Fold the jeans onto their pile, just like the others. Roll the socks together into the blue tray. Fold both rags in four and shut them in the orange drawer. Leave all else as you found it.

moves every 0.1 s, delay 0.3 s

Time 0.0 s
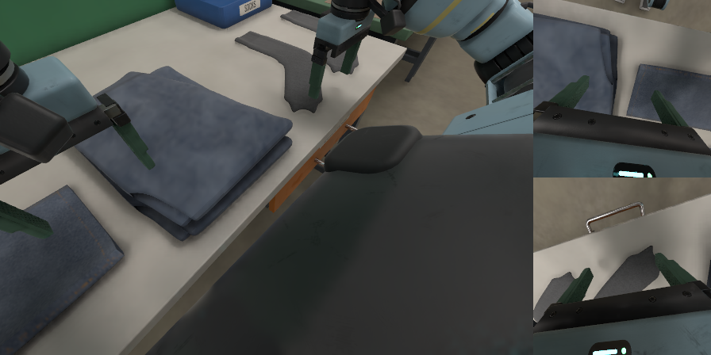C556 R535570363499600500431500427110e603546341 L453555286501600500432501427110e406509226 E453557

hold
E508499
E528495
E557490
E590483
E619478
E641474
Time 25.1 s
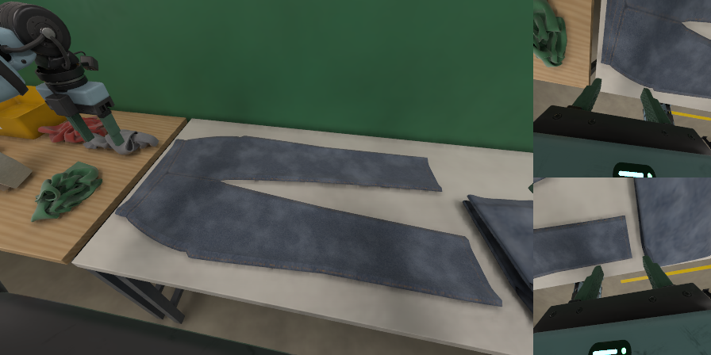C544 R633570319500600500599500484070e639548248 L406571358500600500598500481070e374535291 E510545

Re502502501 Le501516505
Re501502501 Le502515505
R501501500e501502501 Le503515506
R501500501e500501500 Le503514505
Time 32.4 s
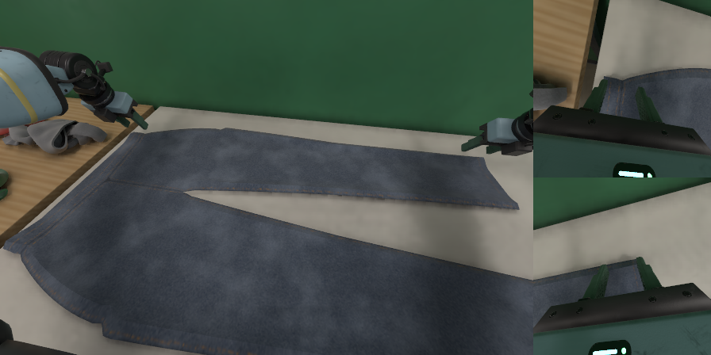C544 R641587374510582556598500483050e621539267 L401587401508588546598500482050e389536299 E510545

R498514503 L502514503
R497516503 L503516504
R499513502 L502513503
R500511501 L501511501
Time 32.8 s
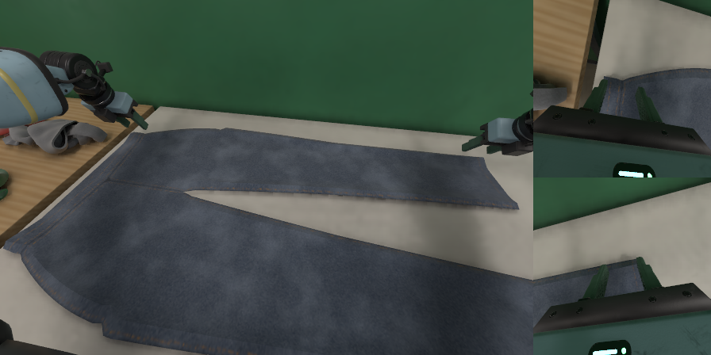C544 R641589375510582556598500483050e620541268 L402589402508588546598500482050e390537300 E510545

R500509500 L500510500
R499508500 L500509500
R500508500 L500507500
hold
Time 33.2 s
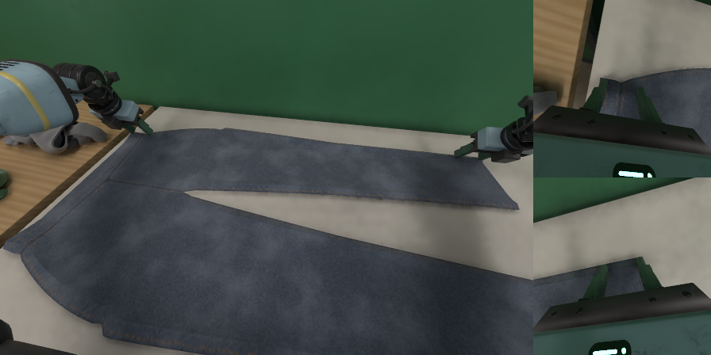C544 R640594375510582556598500483050e619543269 L402595403508588546598500482050e391540301 E510545

L500503500
hold
hold
R500507500 L500504500
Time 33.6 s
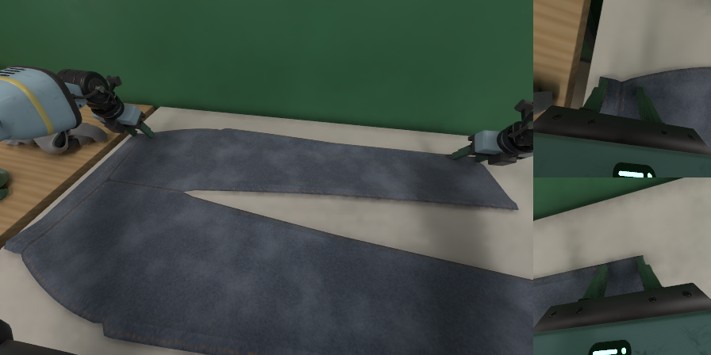C544 R640595376510581557598500482050e619544269 L402596403508588547598500482050e391540302 E510545

R500508500 L500505500
R500509500 L500506500
R500510500 L500507500
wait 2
R500507500 L500506500
R500504500499500500493 L500504500499500500492
R499504500
L500504500
hold
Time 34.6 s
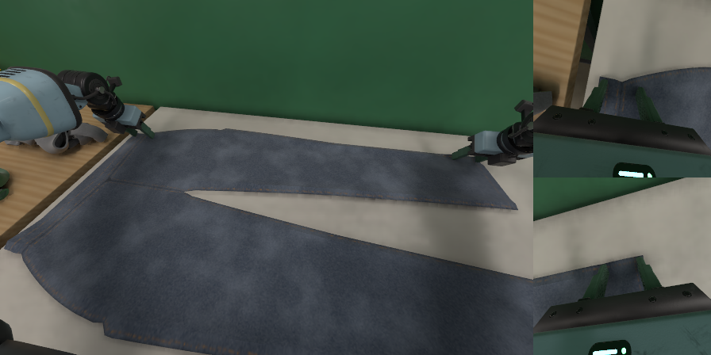C544 R640595376510581557598500482049e620544269 L402596403508588547598500482050e391541301 E510545

R500504500499500500496 L501504500499500500497
L501504500499500500497
R499504500499500500494 L502504500499500500493
R498504500 L503504499
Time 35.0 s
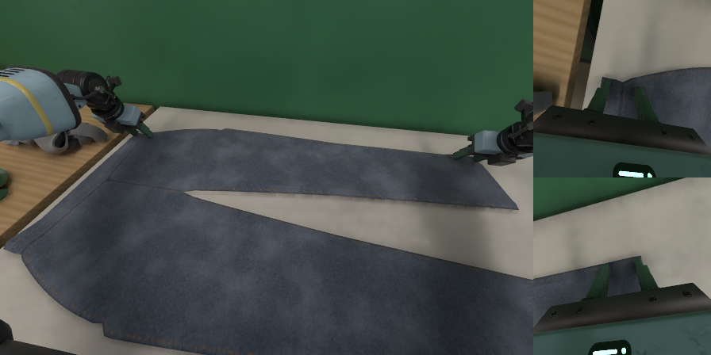C544 R640595376510581557598500483039e620544269 L402596403508588547598500482040e391540301 E510545

R497504501499500500495 L504504499499500500495
R496504501 L504504499
R496504501499500501495 L505504500499500500495
R496504501 L505504500
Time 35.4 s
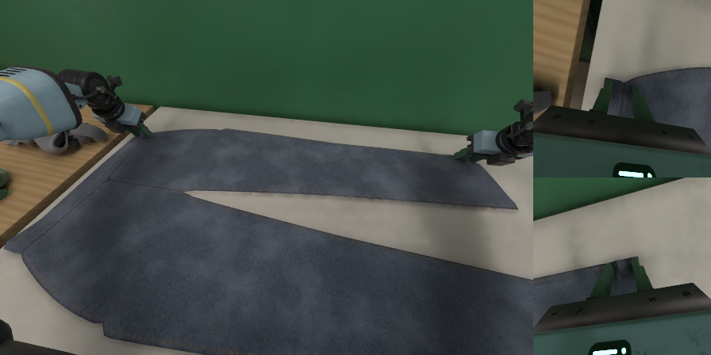C544 R639595376510581557598500482029e620543269 L403596403508588547598500483029e391540301 E510545

R496504501499500500495 L505504500500500500494
R495504501 L505504499
R495504501499500500495 L505504499499501499495
R495504501 L505504500
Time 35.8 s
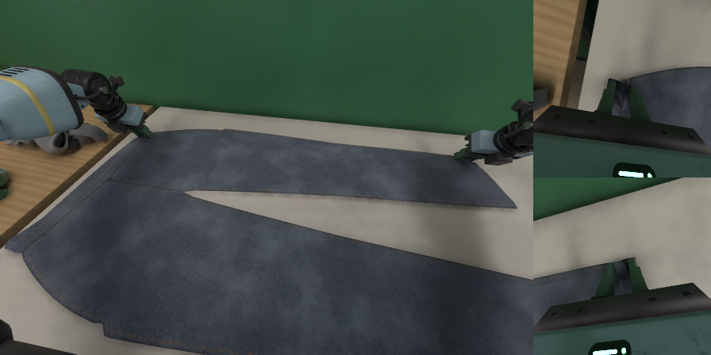C544 R638595376510582557598500482019e619543269 L405596402508588546599500483019e391540301 E510545

R496504501500500500495 L504504500499500500495
R496504501 L504504500
R497504501 L504504500
L503504500
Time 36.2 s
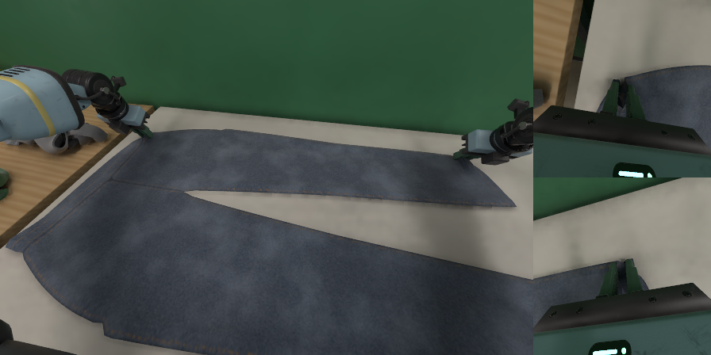C544 R636595376511582557598500482011e619543269 L406596402508588546598500482010e391540301 E510545

hold
R499504500499500501496
L501504500500500500497
hold
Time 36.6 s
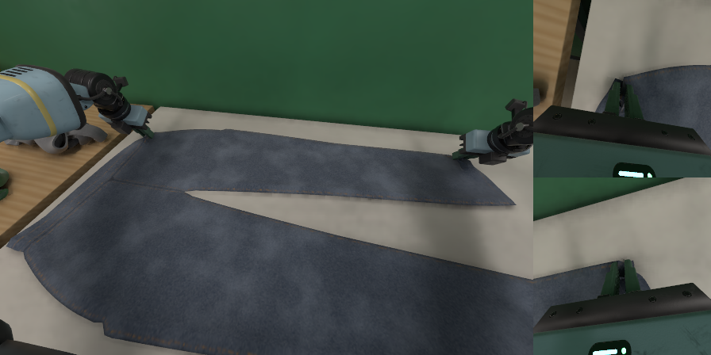C544 R636595376511581557598500482011e619543269 L407596402508588546598500483010e391540301 E510545

R499504500
hold
hold
hold
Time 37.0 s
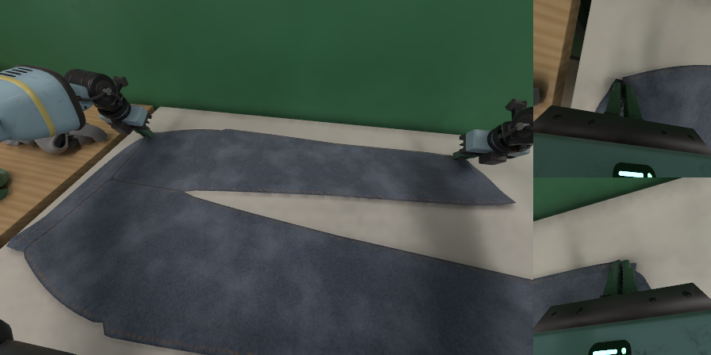C544 R635595376510581557598500482005e619543269 L407596402508588547598500483007e391540301 E510545

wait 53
R499496498501500500500 L501496499501500499500
R499488495502500500500 L500487497503500499500
R499481492503500499500e513485486 L499481495505500499500e485488489
R498479490503499499500 L498479493505500499500
R499479489503499500500 L498480492504501499500
R499480489503500500500 L498481492504500499500
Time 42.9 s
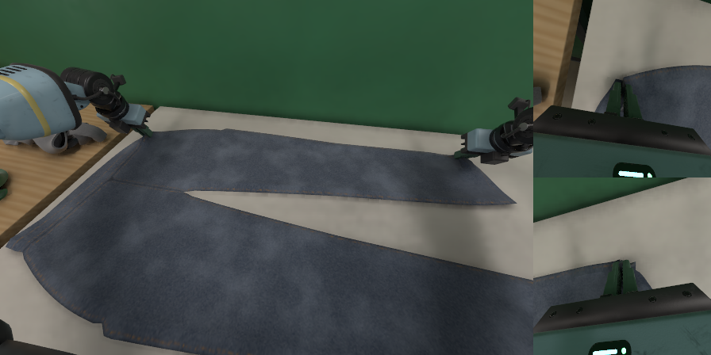C544 R635592375511580559598500482005e623539264 L407593400508587549598500483007e387537298 E510545

R498481488504500500500 L497481491505500499500
R498481486504500500500 L497481490505500499500
R498480484503500499500 L497482489505500499500
R497480483503500499500 L497481489505500499500
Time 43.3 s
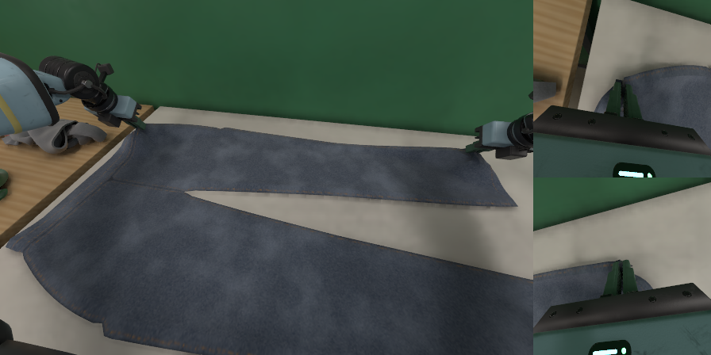C544 R634583370511577563598500482005e629535257 L406584397510583555598500483007e380534292 E510545

R497481482503500500500 L496482487505500499500
R497480480503500500500 L496481486505500499500
R497480478503500499500 L496482485505500499500
R497480476503500499500 L496481484506500499500
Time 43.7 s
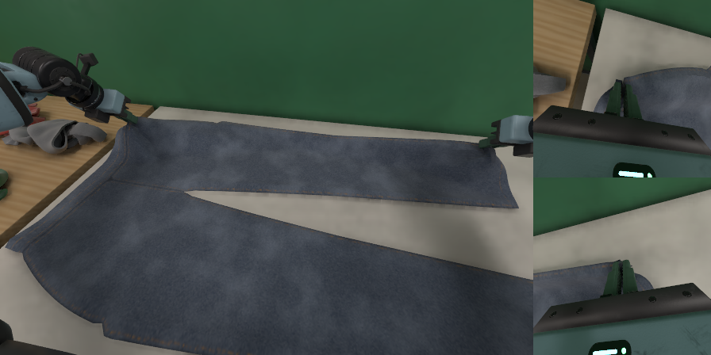C544 R633575363512573567598500482005e634532248 L405576392511578561598500482007e374532285 E510545

R496481474503500500500 L495482482506500499500
R496480473503500500500e509496472 L495482481505500499500
R496480471503500499500 L495482480505500499500
R495480470503500499500 L494482479505500500500
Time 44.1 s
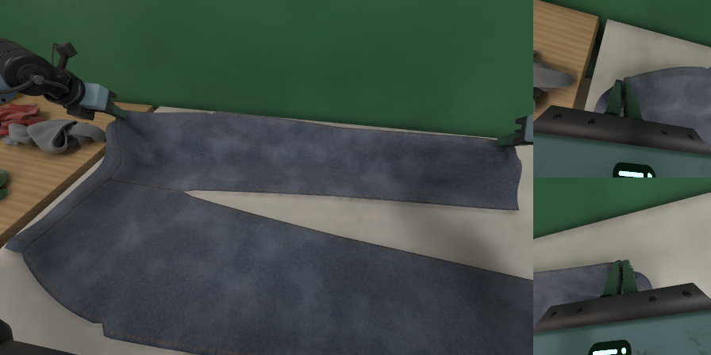C544 R632566353512570570598500483005e639531236 L404569385513573567598500482007e367533276 E510545

R495481468503500499500 L494483478505499499500
R495481470503500499500 L495484479505499499500
R497488481502500500500 L496489487
R500496493 L498495496501500500500
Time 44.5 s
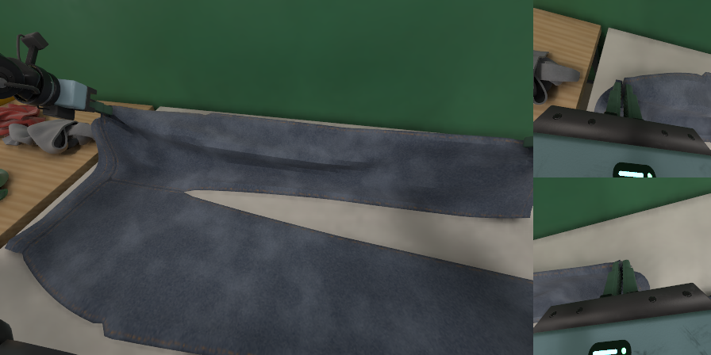C544 R629558341513566574598500483005e642532224 L402561377513567573598500482007e361535267 E510545

hold
hold
hold
hold
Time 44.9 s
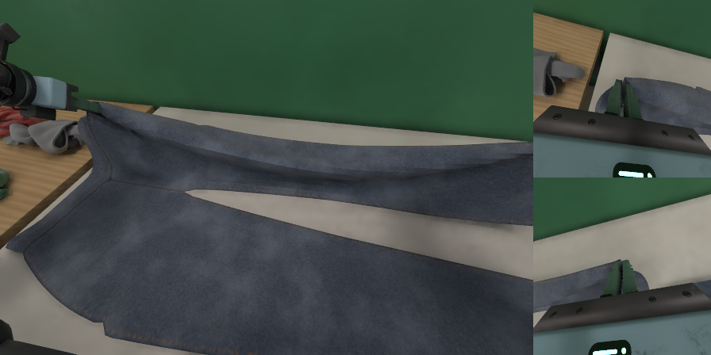C544 R628554334513564575598500483005e643533219 L401558372514564575598500482007e360536263 E510545

L499500500
hold
hold
hold
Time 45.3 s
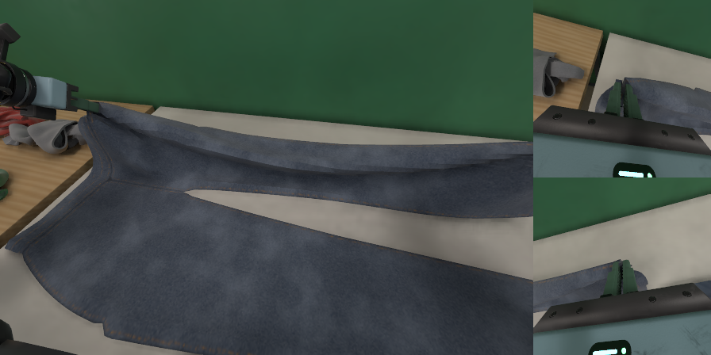C544 R629554334513564575598500483005e643533219 L401558372514565575598500482007e360536263 E510545

hold
hold
hold
hold
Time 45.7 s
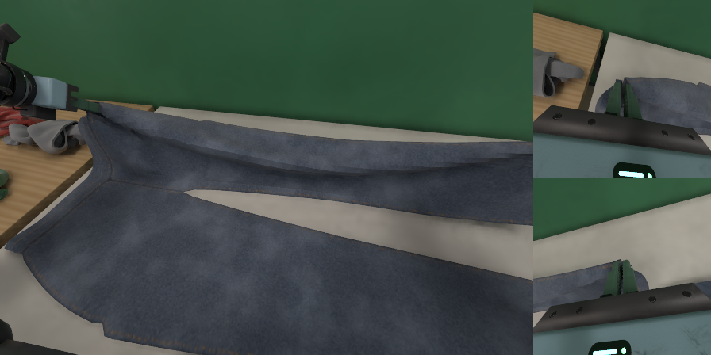C544 R629554334513564575598500483005e643533219 L401558372514565575598500482007e360536263 E510545

hold
hold
hold
hold
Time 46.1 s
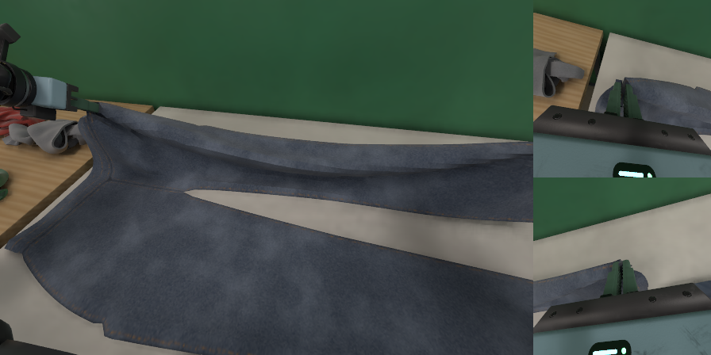C544 R629554334513564575598500483005e643533219 L401558372514565575598500482007e360536263 E510545

hold
hold
hold
hold
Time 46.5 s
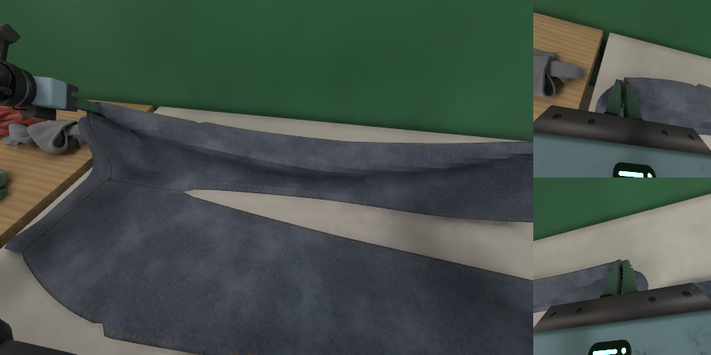C544 R628554334513564575598500483005e643533219 L401558372514565575598500482007e360536263 E510545

hold
hold
hold
hold
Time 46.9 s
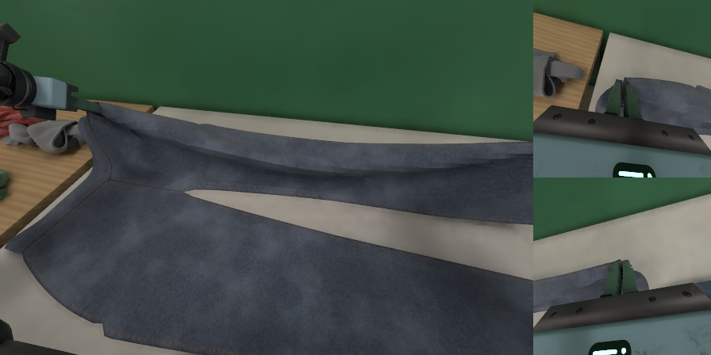C544 R628554334513564575598500483005e643533219 L401558372514565575598500482007e360536263 E510545

hold
hold
hold
hold
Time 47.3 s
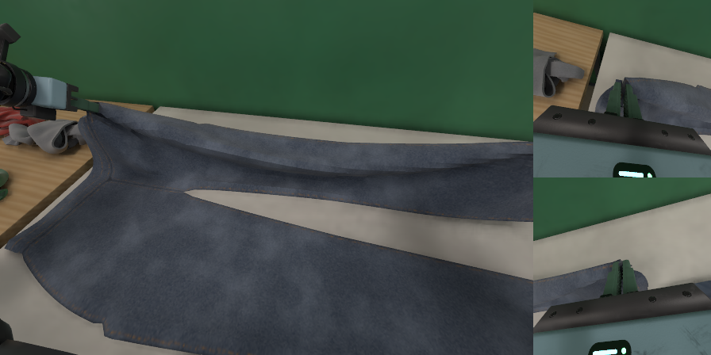C544 R629554334513564575598500483005e643533219 L401558372514565575598500482007e360536263 E510545

hold
hold
hold
hold
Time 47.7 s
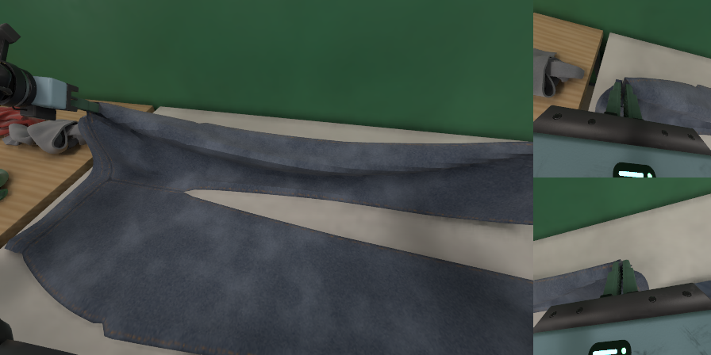C544 R629554334513564575598500483005e643533219 L401558372514565575598500482007e360536263 E510545

hold
hold
hold
hold
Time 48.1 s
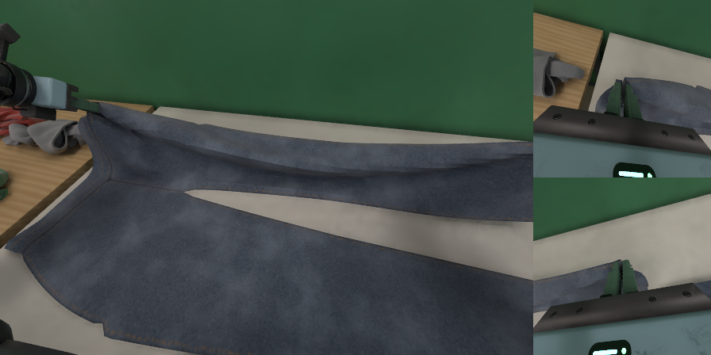C544 R629554334513564575598500483005e643533219 L401558372514565575598500482007e360536263 E510545

hold
hold
hold
hold
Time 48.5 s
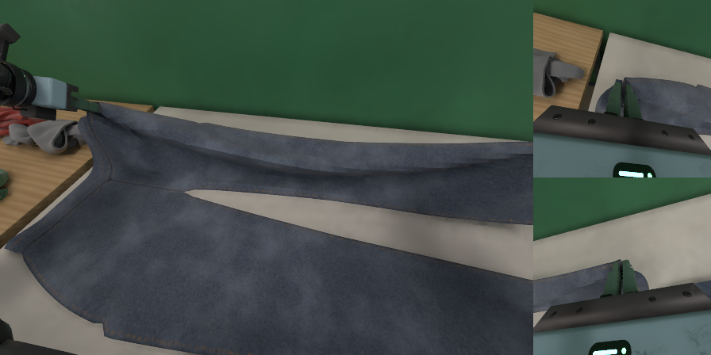C544 R629554334513564575598500483005e643533219 L401558372514565575598500482007e360536263 E510545

hold
hold
hold
hold
hold
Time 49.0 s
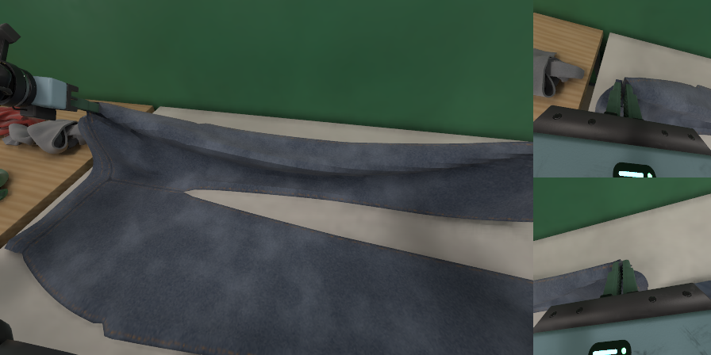C544 R629554334513564575598500483005e643533219 L401558372514565575598500482007e360536263 E510545

hold
hold
hold
hold
hold
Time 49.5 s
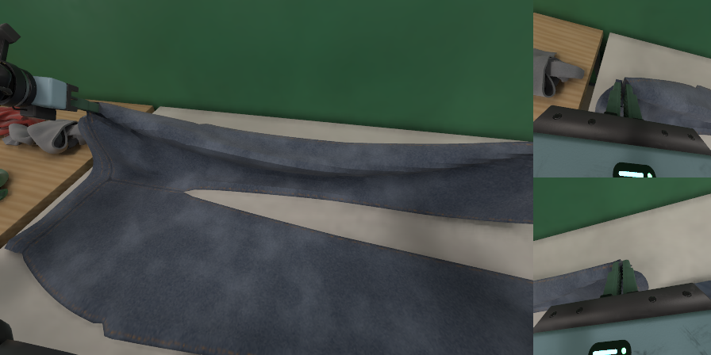C544 R629554334513564575598500483005e643533219 L401558372514565575598500482007e360536263 E510545

R500494494504500499500 L498496495504500500500
R500489488507500498500 L496492490507500499500
R500486483508500498500 L495490487509500498500
R500486484508500498500 L495490487509500498500
R500488485509500498500 L495491488509500499500
R500488485509500499500 L495491488508500499500
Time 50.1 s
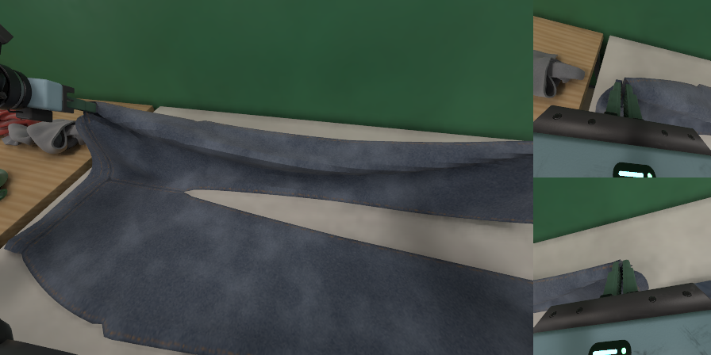C544 R628552331514559579599500483005e644535213 L400556369515560579598500482007e357538258 E510545

R500487484508501499500 L496491488508500498500
R500486484509501498500 L495491488509499498500
R500487484509500498500 L495491488509499499500
R501488485508500498500 L495491488508500499500
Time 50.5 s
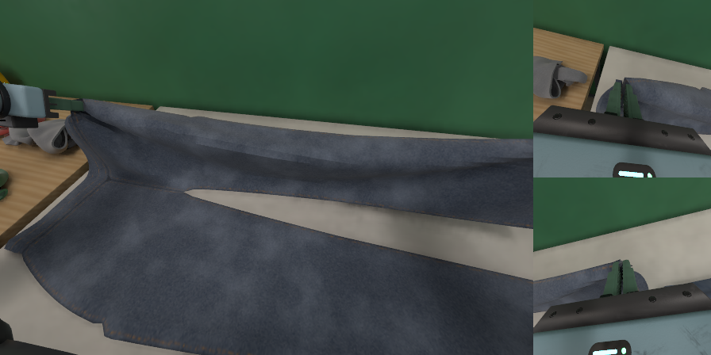C544 R628547324515549586599501483005e644538204 L399553364516549586598500482007e355541249 E510545

R501491490 L496494492505500499500e499509487
hold
hold
hold
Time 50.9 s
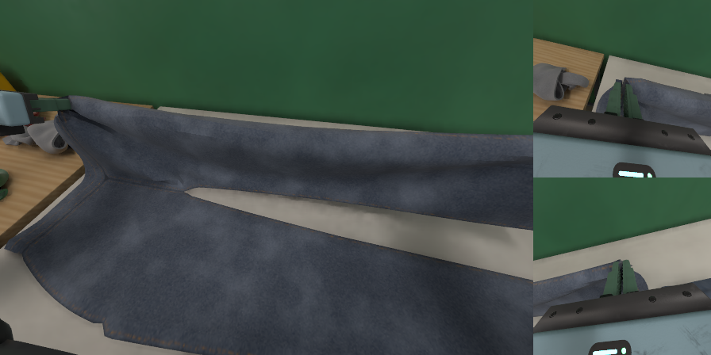C544 R628542318516538591598500483005e643542197 L397549359517539591598500482007e354544243 E510545

hold
hold
hold
hold
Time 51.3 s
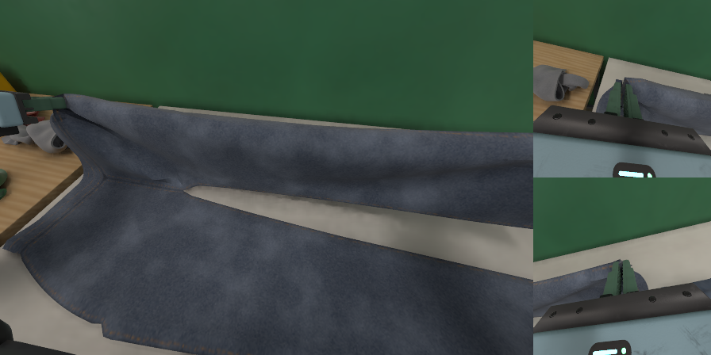C544 R628541318516538591599500483005e643542197 L397548359517538591598500482007e354544242 E510545

hold
hold
hold
hold
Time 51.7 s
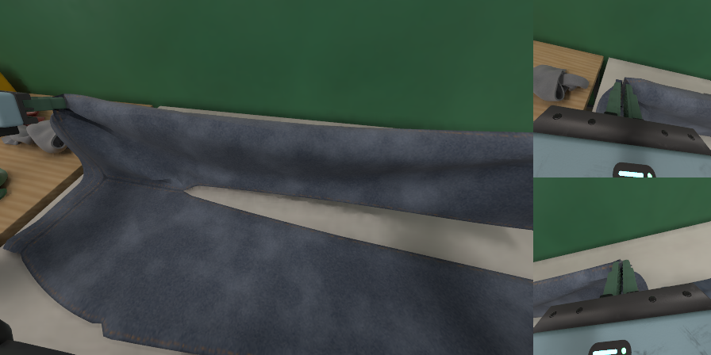C544 R628541318516538591599500483005e643542197 L397548359517538591598500482007e354544242 E510545

hold
hold
hold
hold
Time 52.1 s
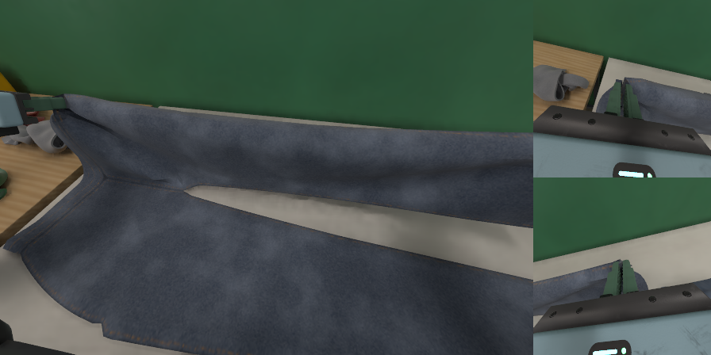C544 R628541318516538591599500483005e643542197 L397549359517538591598500482007e354544242 E510545

hold
hold
hold
hold
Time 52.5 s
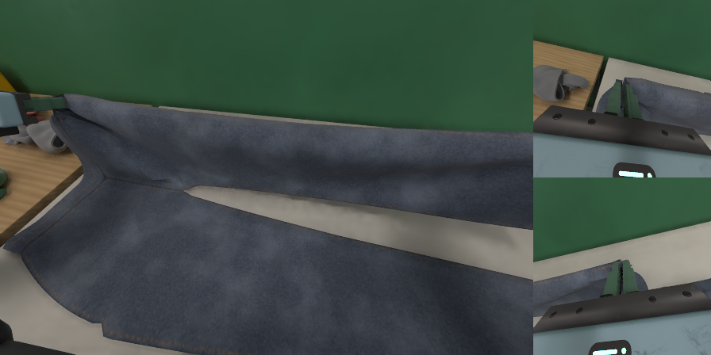C544 R628541318516538591599500483005e643542197 L397549359517538591598500482007e354544242 E510545

hold
hold
hold
hold
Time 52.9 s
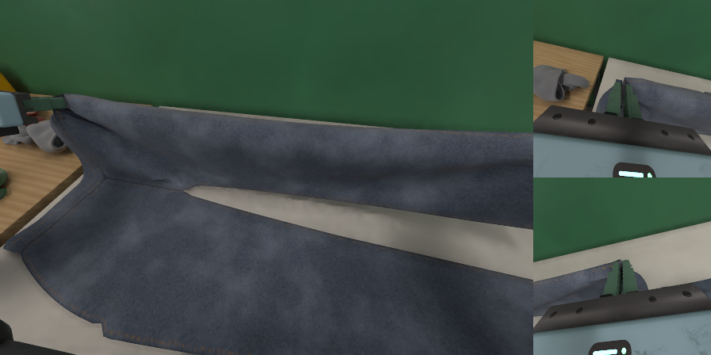C544 R628541318516538591599500483005e643542197 L397549359517538591598500482007e354544242 E510545

hold
hold
hold
hold
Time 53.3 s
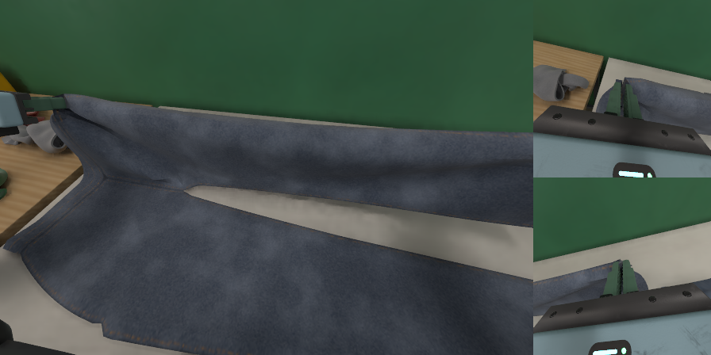C544 R628541318516538591599500483005e643542197 L397549359517538591598500482007e354544242 E510545

hold
hold
hold
hold
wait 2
